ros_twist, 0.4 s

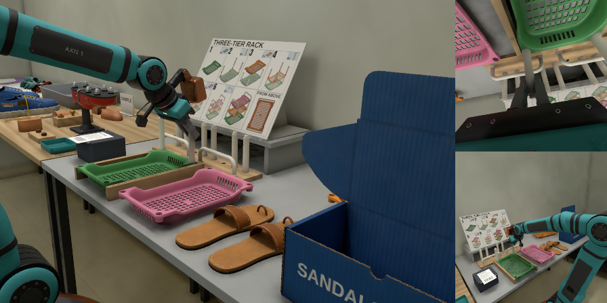R 529 123 902, 61 16 -78, -26 97 0, 17. Base. Camera 91 -925 1195, 44 85 -29, 89 -46 1

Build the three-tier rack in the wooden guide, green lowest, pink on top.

twist: {linear: {x: -0.003, y: -0.002, z: 0.014}, angular: {x: 0.01, y: 0.00, z: 0.00}}
gripper: {position: 0.038}
cmd_vel: {linear: {x: 0.000, y: 0.000}, angular: {z: 0.000}}
